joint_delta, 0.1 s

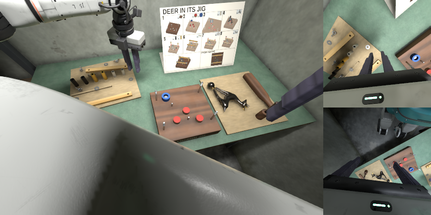R joints 126 50 -94 122 -58 97 -106, 323 -185 320, 0 0 -100, 0 100 0, 128. L joints 92 57 -97 91 -89 84 38, 494 339 117, 0 -1 -100, 7 -100 1, 30. Torso joints 359. Base. Head 25 59. Camera 131 29 532, 46 22 -86, 42 -91 0

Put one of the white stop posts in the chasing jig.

R498501498502498498500500 L483518494414498481396500 T502 B500500500
